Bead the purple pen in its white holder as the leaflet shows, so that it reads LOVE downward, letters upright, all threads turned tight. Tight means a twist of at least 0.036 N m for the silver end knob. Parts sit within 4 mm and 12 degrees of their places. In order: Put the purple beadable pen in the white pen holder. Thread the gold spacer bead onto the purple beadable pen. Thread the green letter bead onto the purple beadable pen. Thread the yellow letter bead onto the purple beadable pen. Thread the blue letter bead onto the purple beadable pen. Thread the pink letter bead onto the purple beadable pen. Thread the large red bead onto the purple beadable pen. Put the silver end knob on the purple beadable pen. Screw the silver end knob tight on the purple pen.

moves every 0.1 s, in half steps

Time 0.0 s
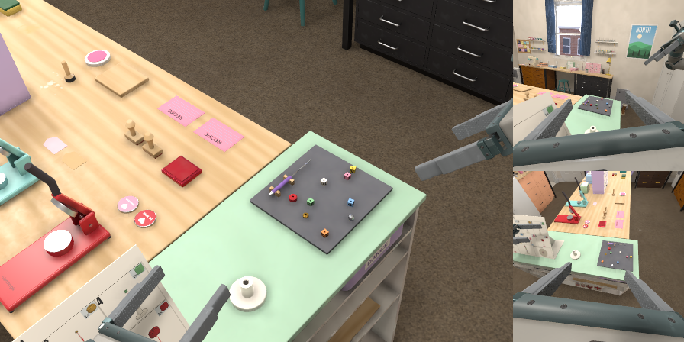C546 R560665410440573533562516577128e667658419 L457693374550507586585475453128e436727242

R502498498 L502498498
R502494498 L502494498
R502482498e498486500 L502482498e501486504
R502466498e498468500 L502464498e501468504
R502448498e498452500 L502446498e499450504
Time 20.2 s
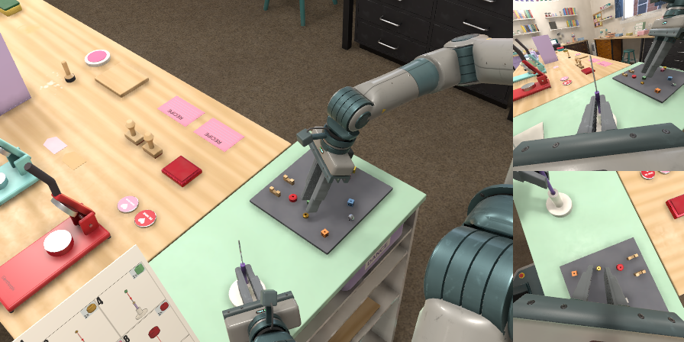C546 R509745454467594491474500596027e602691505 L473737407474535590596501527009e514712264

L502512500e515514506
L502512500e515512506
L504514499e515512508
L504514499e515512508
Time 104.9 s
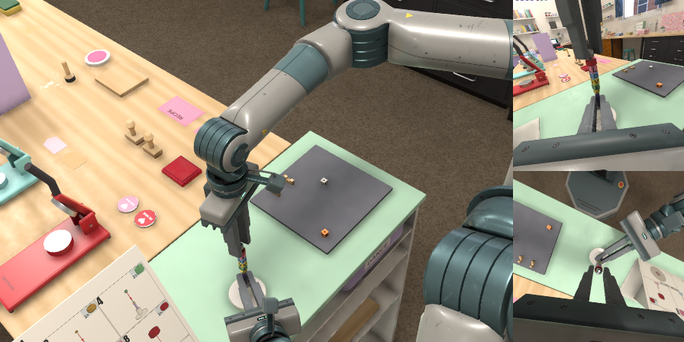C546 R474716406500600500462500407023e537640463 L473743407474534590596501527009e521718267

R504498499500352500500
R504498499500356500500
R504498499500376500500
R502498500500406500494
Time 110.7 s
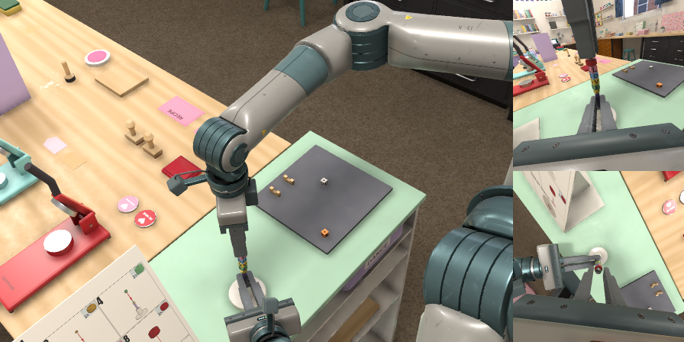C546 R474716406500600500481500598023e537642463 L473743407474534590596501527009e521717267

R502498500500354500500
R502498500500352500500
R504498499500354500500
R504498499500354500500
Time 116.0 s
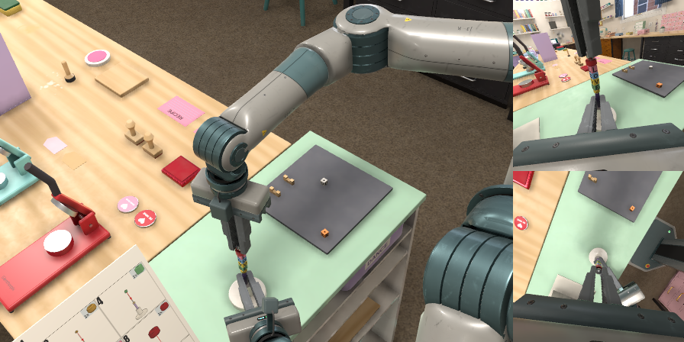C546 R474716406500600500590500456013e537644463 L473743407474535590596501527009e521717267

R504496499500452502500
R504498501500414500500
R502500502502384500500
R502500502502366500500
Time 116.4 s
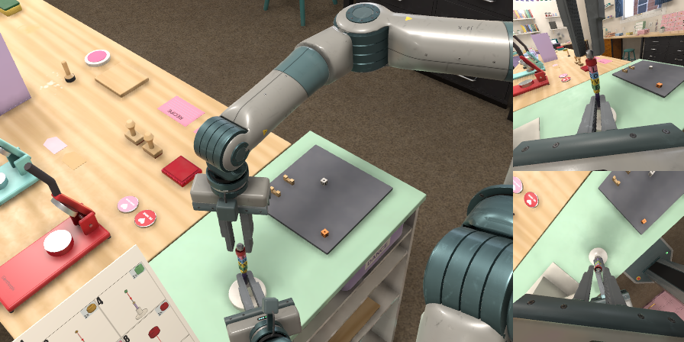C546 R474716406500600500600500493023e537643463 L473743407474534590596501527009e521717267

R502498500500358500500
R502498500500354500500
R502498500500354500500
R504498499500352502500
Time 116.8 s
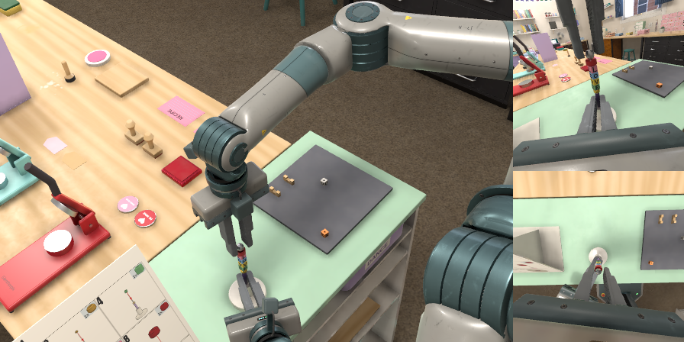C546 R474716406500600500574500567023e537642463 L473743407474534590596501527009e521717267

R504498499500352502500
R504498499500352500500
R502498502500354500500
R502498500500354500500
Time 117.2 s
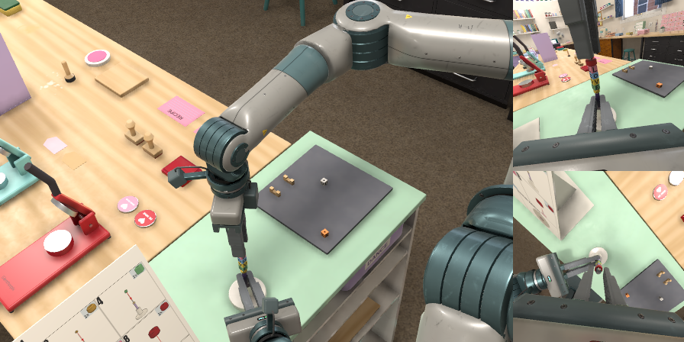C546 R474716406500600500501500600023e537641463 L473743407474534590596501527009e521717267

R502498500500354500500
R502498500500354500500
R502496500500354500500
R502496500500352500500
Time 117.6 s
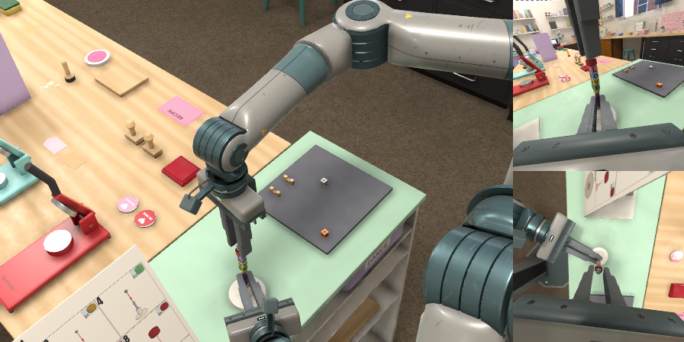C546 R474716406500600500428500570023e537641463 L473743407474534590596501527009e521717267

R504498499500352502500
R504498499500352502500
R504498501500354500500
R502498502502354500500
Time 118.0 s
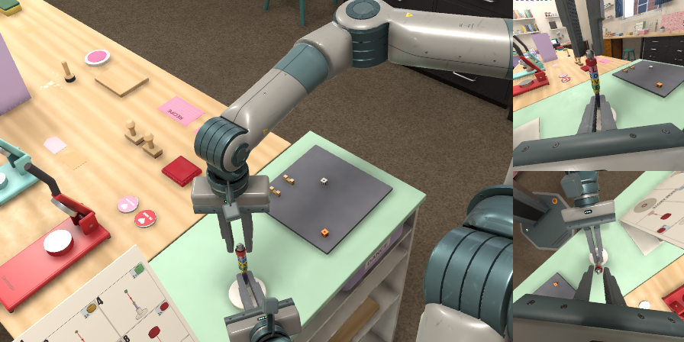C546 R474716406499600500400499494023e537640463 L473743407474534590596501527009e521717267

R502498502502354500500
R502498500500352500500
R504498499500352500500
R504498501500354500500
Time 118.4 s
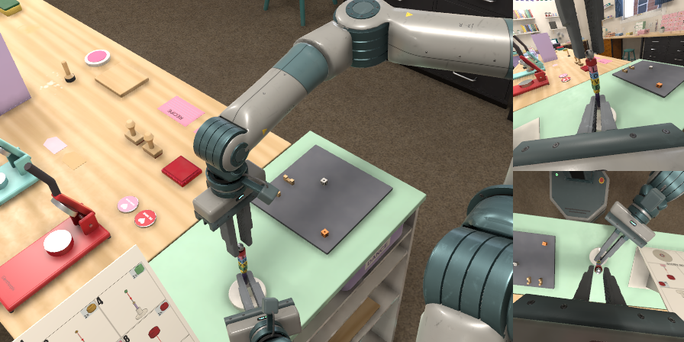C546 R474716406500600500436500423023e537640463 L473743407474534590596501527009e521717267

R504498501502354500500
R502498502502354500500
R502498500502356500500
R502498500500376500500
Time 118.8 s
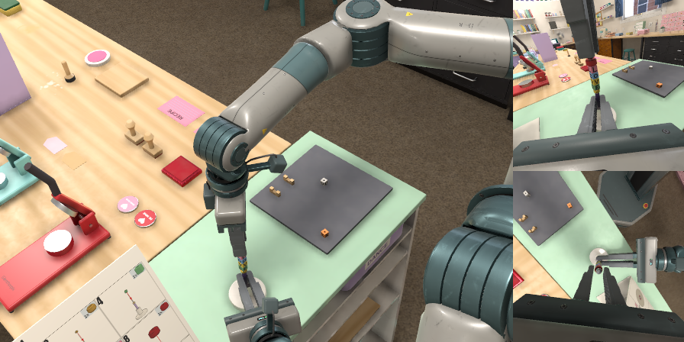C546 R474716406500600500512500401023e537640463 L473743407474534590596501527009e521717267

R504498499500406500494
R504498499500462500500
R504498499500516500494
R502498500500572500494
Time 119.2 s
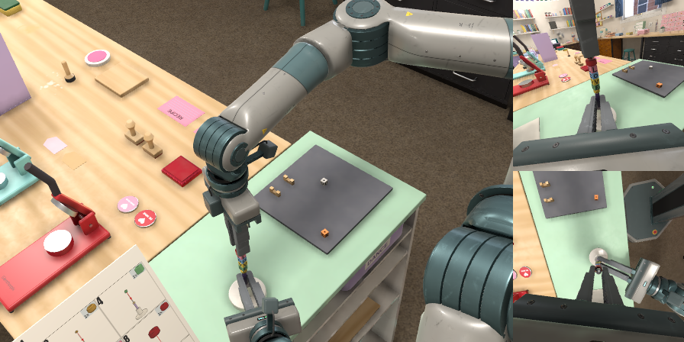C546 R474716406500600500544500410017e537640463 L473743407474534590596501527009e521717267

R502498500500612500500
R502498500500634500495
R502498500500644502500
R502498502500646502500e502510502
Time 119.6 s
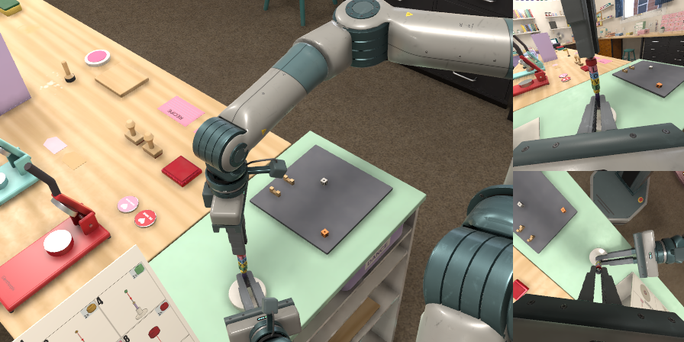C546 R474716406500600500479500402013e537640463 L473743407474534590596501527009e521717267

R502498502500648502500
R502498502498648500500
R502498502498646500500
R502498500498646500500
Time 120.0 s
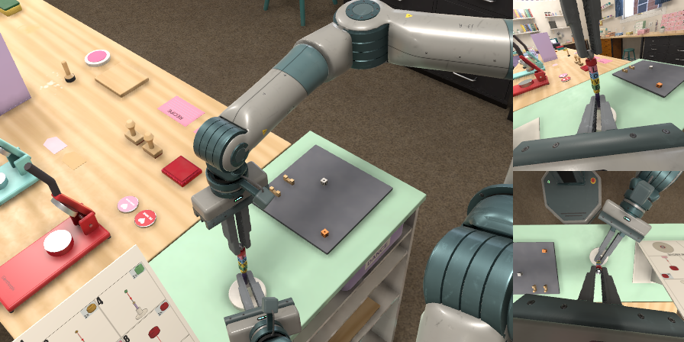C546 R474716406500600500414500449013e537641463 L473743407474535590596501527009e521717267

R502498500500646500500
R502498500500648500500
R502498500500648500500
R504498501500648502500
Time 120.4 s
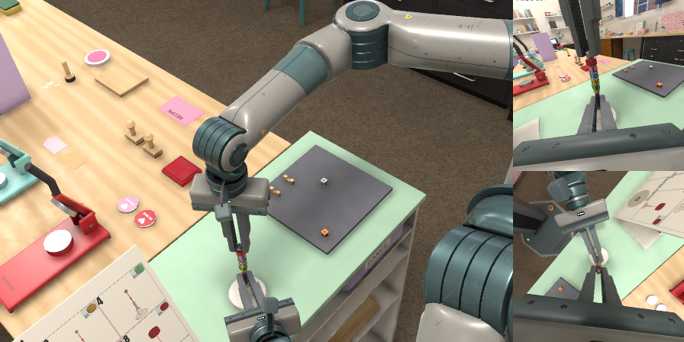C546 R474716406500600500404500528013e537641463 L473743407474535590596501527009e521717267

R504498501500646502500
R504498501500646502500
R502498500500646500500
R502498500500648500500
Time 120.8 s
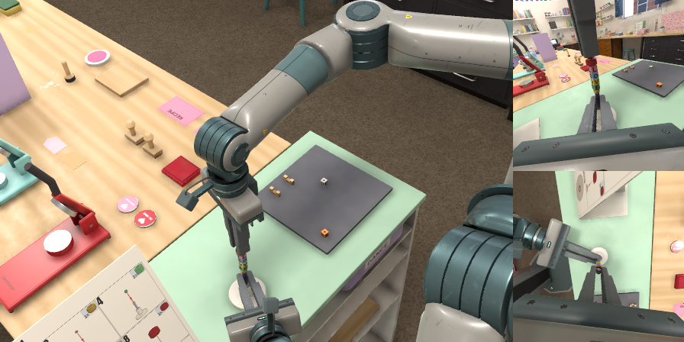C546 R474716406500600500455500589013e537642463 L473743407474535590596501527009e521717267

R502498500500648500500
R504498499500648500500
R504498501500646500500
R504498501500646500500
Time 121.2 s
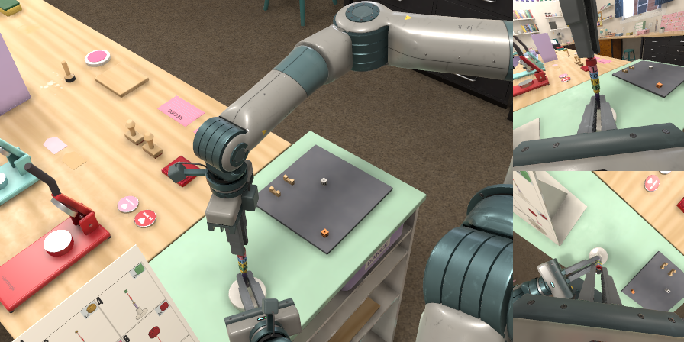C546 R474716406500600500535500594013e537642463 L473743407474534590596501527009e521717267

R502498502500646500500
R502498500500646500500
R502498500500648500500
R504498499500648500500
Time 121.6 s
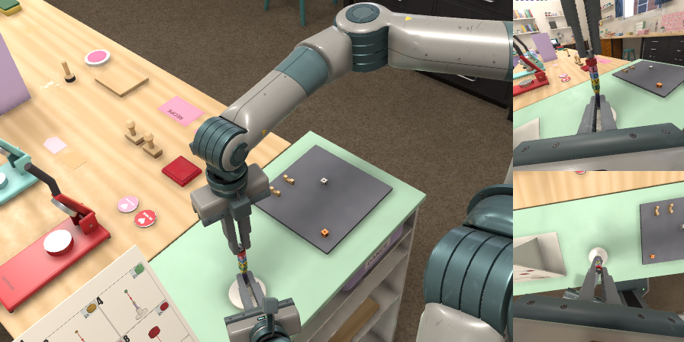C546 R474716406500600500592500539013e537643463 L473743407474534590596501527009e521717267

R504498499500644500500
R504498499500624500500
R502498500500596500500
R502498500500560500500
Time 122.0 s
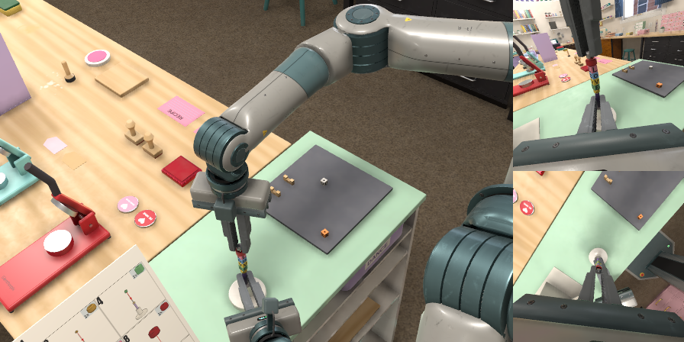C546 R474716406500600500595500468013e537644463 L473743407474534590596501527009e521717267

hold
hold
hold
hold
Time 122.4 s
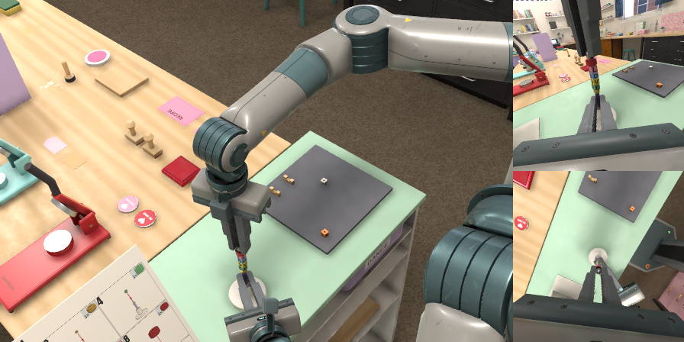C546 R474716406500600500590500456013e537644463 L473743407474534590596501527009e521717267

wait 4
R502500500
hold
hold
R502500500500478502510
R502500500500454502500
R502500500500418500500
R504498501500392500500
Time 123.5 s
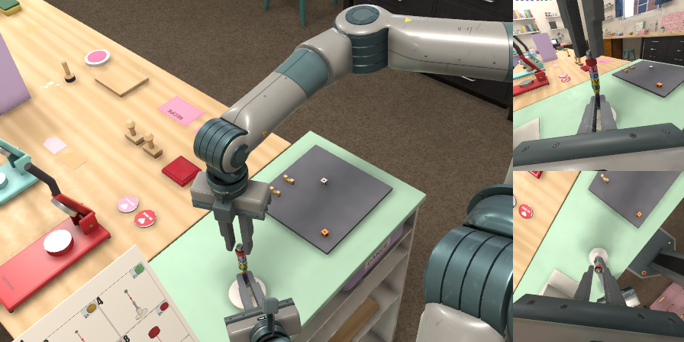C546 R474716406500600500597501476023e537644463 L473743407474534590596501527009e521717267

R504498501500374500500
R504498501500368500500
R502498500500366500500
R502498500500366500500
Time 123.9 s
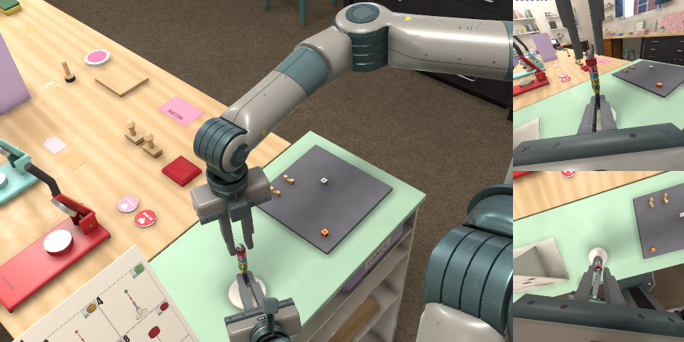C546 R474716406500600500589500545023e537643463 L473743407474534590596501527009e521717267

R502498500500364500500
R504498499500364502500
R504498501500364502500
R504498501500364500500
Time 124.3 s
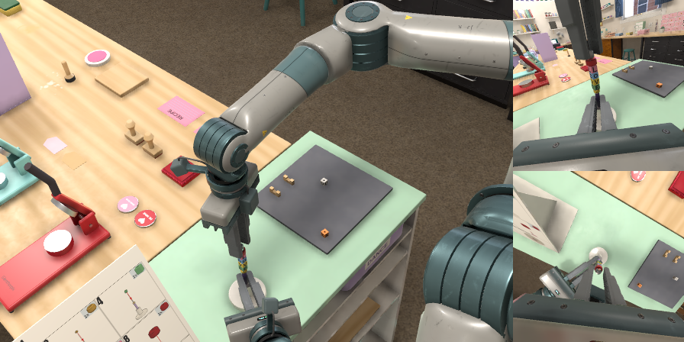C546 R474716406500600500534500594023e537642463 L473743407474534590596501527009e521717267

R502498502500364500500
R502498500500364500500
R502496500500364500500
R502496500500364500500
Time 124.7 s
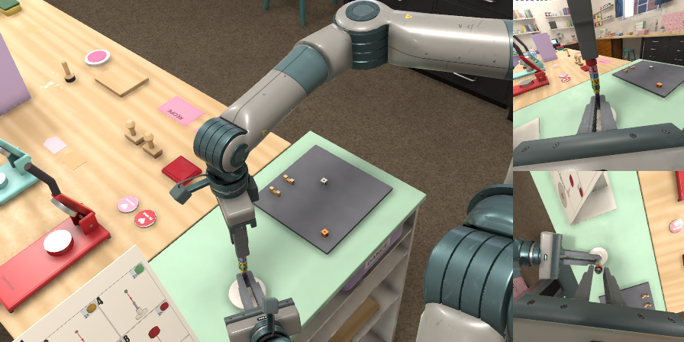C546 R474716406500600500460500591023e537641463 L473743407474534590596501527009e521717267

R502496500500364500500
R502498500500364500500
R502498500500364502500
R502498500500366502500
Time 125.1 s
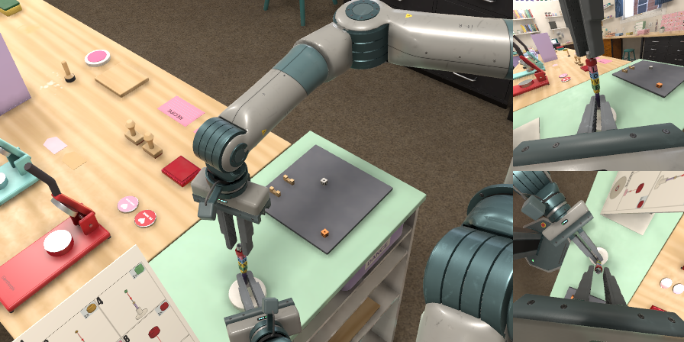C546 R474716406500600500408500538023e537641463 L473743407474534590596501527009e521717267

R504498499500366500500
R504498501502364500500
R504498499502364500500
R502498500500368500500
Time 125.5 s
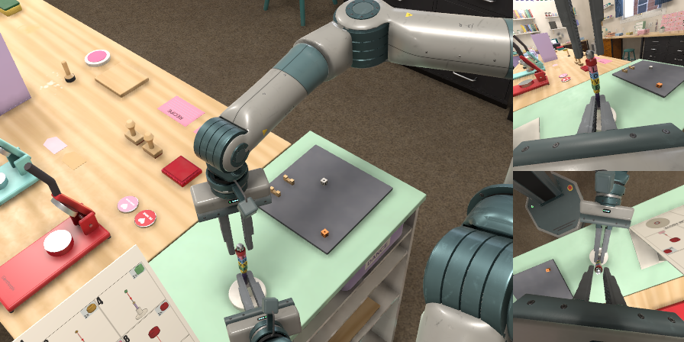C546 R474716406499600500407500464023e537640463 L473743407474534590596501527009e521717267

R502498500500384500500
R502498502500410500494
R504500501500462500500
R504498501500518500500
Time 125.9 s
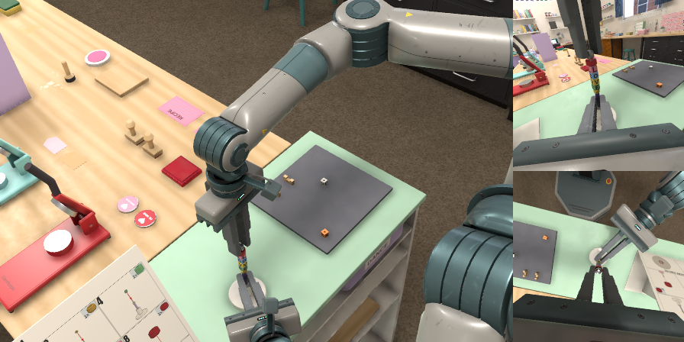C546 R474716406500600500438500421017e537640463 L473743407474534590596501527009e521717267

R504498499500572500494
R502498500500610500500
R502498500500630500495
R502498500500638500500
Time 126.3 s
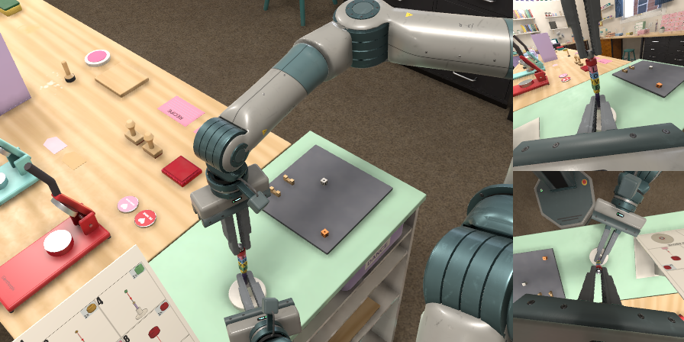C546 R474716406500600500408500460013e537640463 L473743407474534590596501527009e521717267

R502498500500642500500e502510500
R504498499500642500500
R502498500500642502500
R502498500500642502500
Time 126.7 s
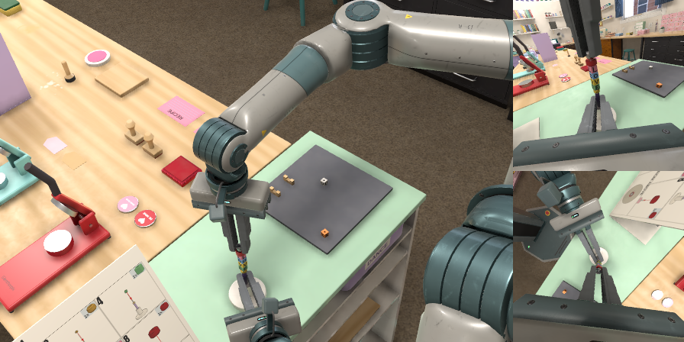C546 R474716406500600500407500537013e537641463 L473743407474534590596501527009e521717267

R502498500500642502500
R502498500498642502500
R502498500498642500500
R502498500498642500500
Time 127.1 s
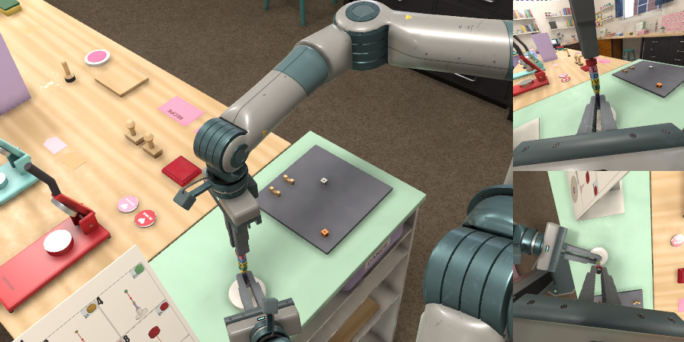C546 R474716406500600500461500592013e537642463 L473743407474534590596501527009e521717267

R502498500500644500500
R504498499500644500500
R504498499500642500500
R504498501500642500500
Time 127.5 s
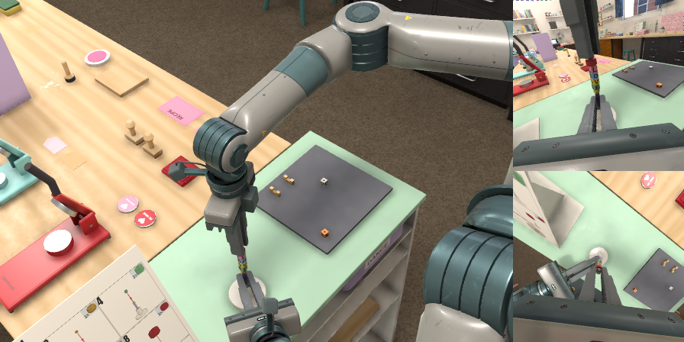C546 R474716406500600500539500592013e537642463 L473743407474534590596501527009e521717267

R502498502500642500500
R502498502500642500500
R502498500500644500500
R504498499500640500500
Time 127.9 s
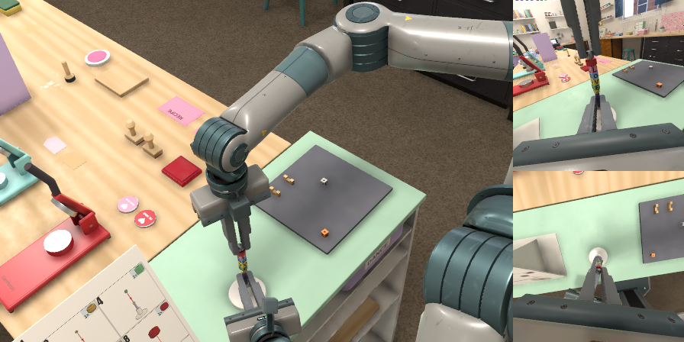C546 R474716406500600500593500537013e537643463 L473743407474534590596501527009e521717267

R504498499500622500500
R504498499500596500500
R502498502500560500504
hold
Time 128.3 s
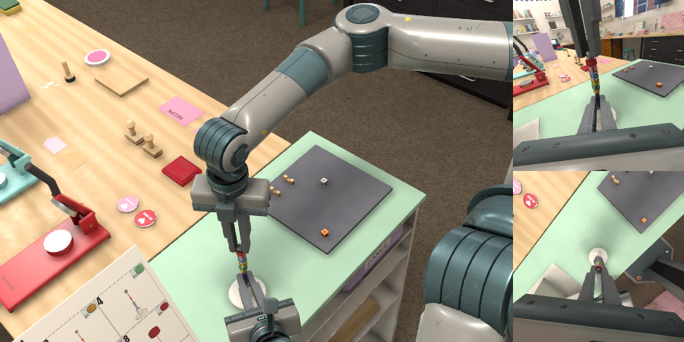C546 R474716406500600500598500479014e537643463 L473743407474534590596501527009e521717267

R502498500500512500500
hold
hold
hold
hold
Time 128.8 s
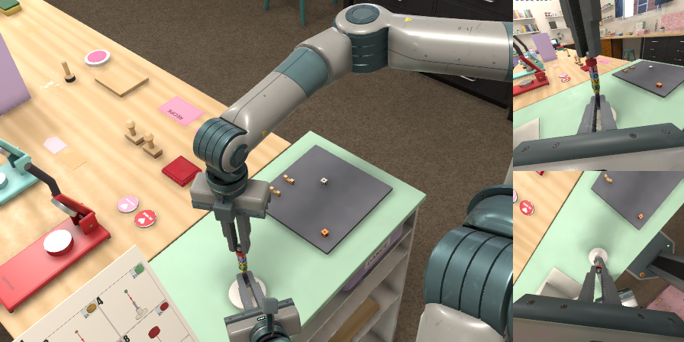C546 R474716406500600500597500474013e537643463 L473743407474534590596501527009e521717267

hold
R504498499500500500521
hold
hold
hold
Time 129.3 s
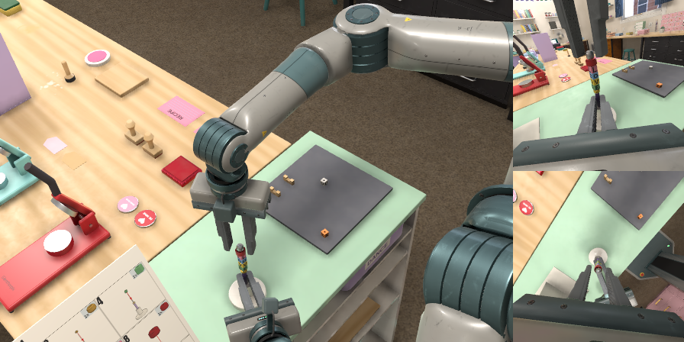C546 R474716406500600500597500474034e537643463 L473743407474534590596501527009e521717267

R502492502
R502482502
R502476502500488502500
R502474500500470502500
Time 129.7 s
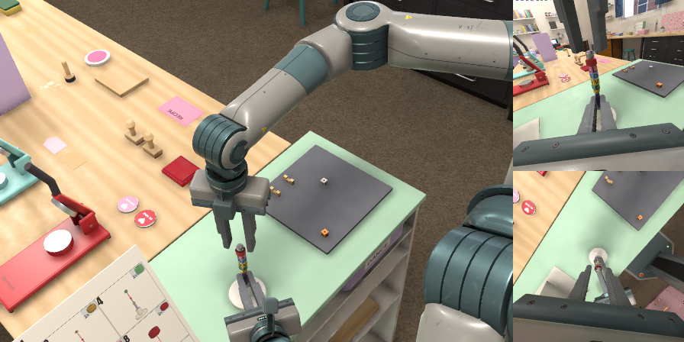C546 R474714406500600500597500477034e537642463 L473743407474534590596501527009e521717267

R502472500500444500500
R502466500500420500500
R502460500500398500500
R504458499500386500500
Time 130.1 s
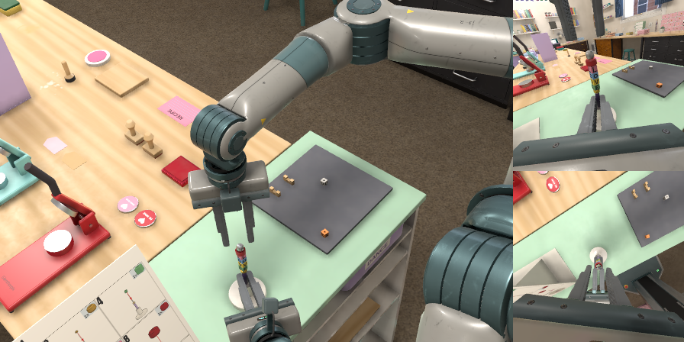C546 R474709406500600500598500521034e537639463 L473743407474534590596501527009e521717267

R504456501500380500500
R504456501500378500500
R504454499500378500500
R504456499500378500500
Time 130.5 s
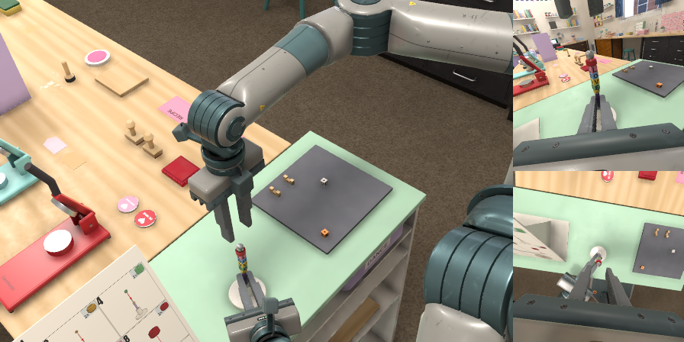C546 R474702406500600500563500578034e537635464 L473743407474534590596501527009e521717267

R502456500502378500500
R502458502500382500500
R502460500500392500500
R504466499500406500500
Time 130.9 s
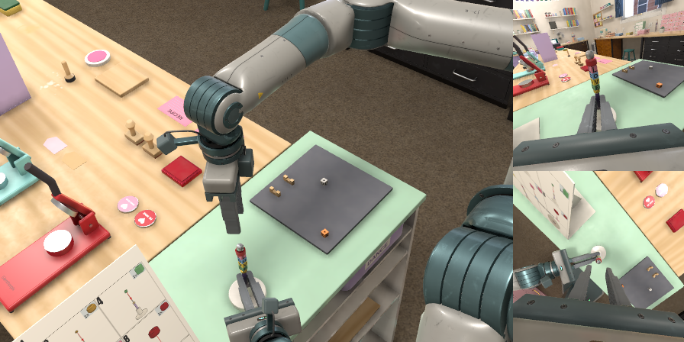C546 R474696406500600500503500600034e537631463 L473743407474534590596501527009e521717267

R504472501500426502500
R504480499500448500500
R502488500500468500500
R502494500500484500500
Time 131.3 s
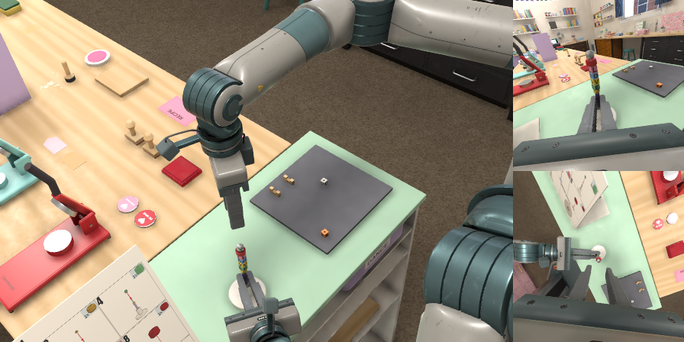C546 R474693406500600500474500597034e537629463 L473743407474534590596501527009e521717267

hold
hold
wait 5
L504498501
hold
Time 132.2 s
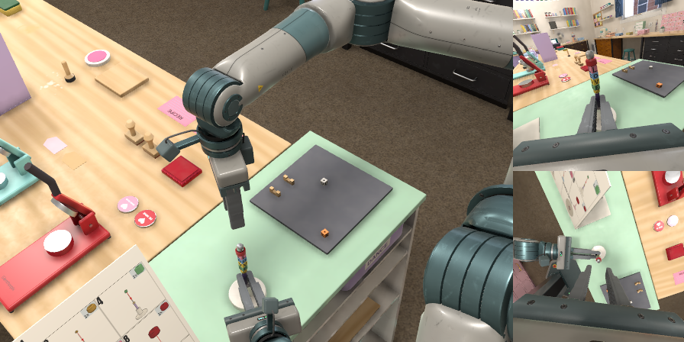C546 R474693406500600500473500596034e537629463 L473743407474535590596501527009e521717267

L506498503
L507498505
hold
L506498503
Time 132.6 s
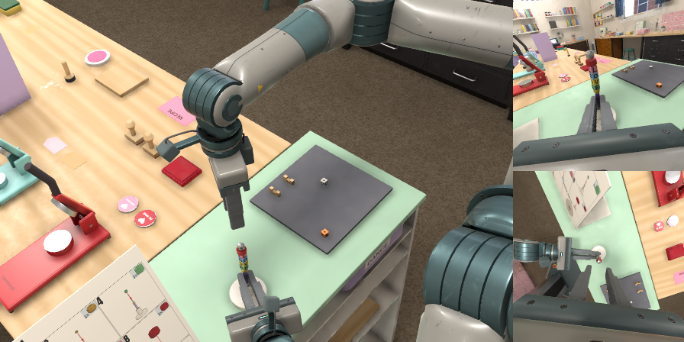C546 R474693406500600500473500596034e537629463 L474743407474535590596501528009e522718267

hold
L504498501
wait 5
L502498502500500500527
hold
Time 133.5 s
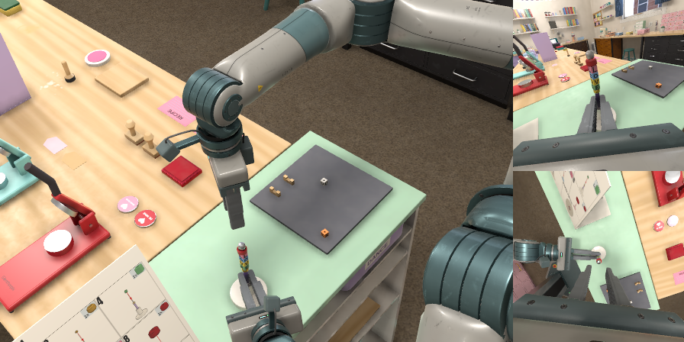C546 R474693406500600500473500596034e537629463 L474743407474535590596501527019e522718267

hold
L502498500
hold
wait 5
L508492483
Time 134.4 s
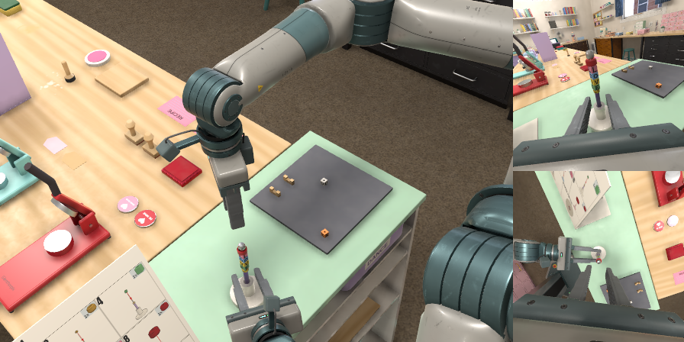C546 R474693406500600500473500596034e537629463 L474743407474535590596501527036e522718268

L515486462
L522470438
R504496499 L526458426
L526448426
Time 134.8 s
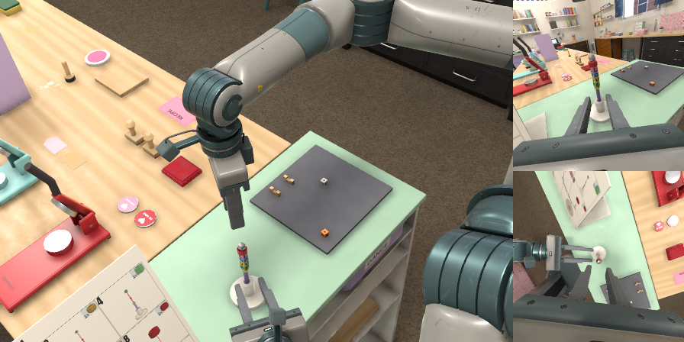C546 R474693406500600500473500596034e537629463 L477738398474535590596501527036e524712260

L523450436
L518458453
L512470470
L508482483
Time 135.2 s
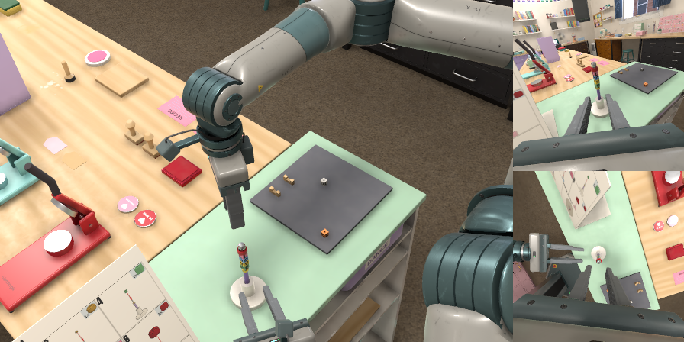C546 R474692406500600500473500596034e537629463 L479732390474535590596501527036e527703251

hold
hold
hold
hold
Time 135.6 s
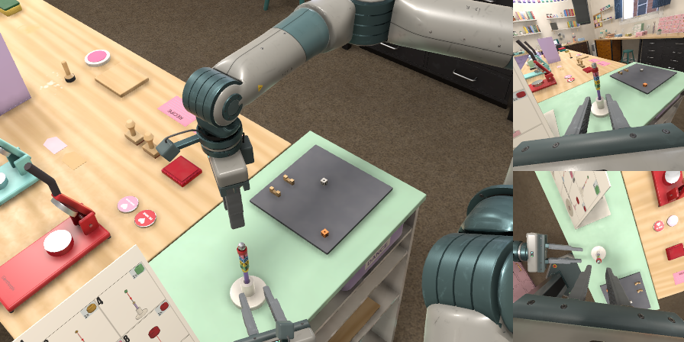C546 R474692406500600500473500596034e537629463 L479731389474535590596501527036e527702249

hold
hold
hold
hold
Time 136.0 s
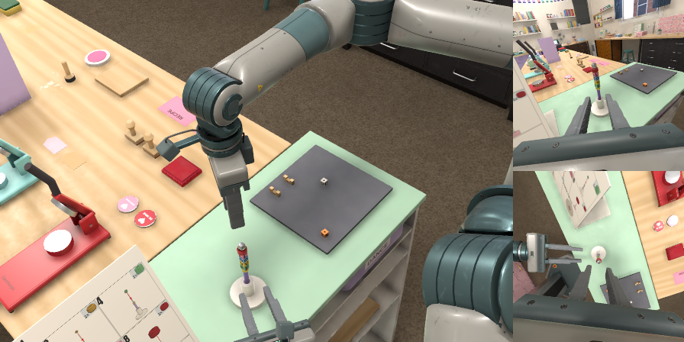C546 R474692406500600500473500596034e537629463 L479731389474535590596501527036e527702249

hold
hold
hold
hold
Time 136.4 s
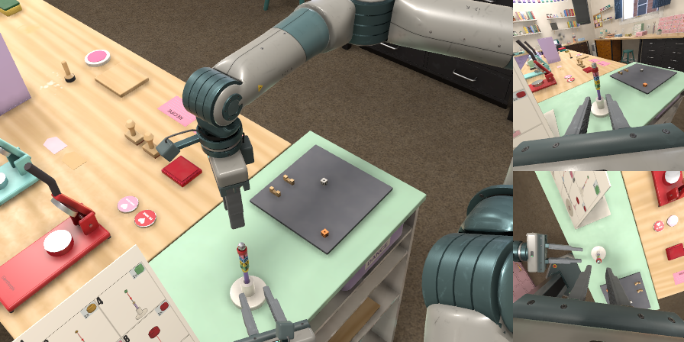C546 R474692406500600500473500596034e537629463 L479731389474535590596501527036e527702249

done
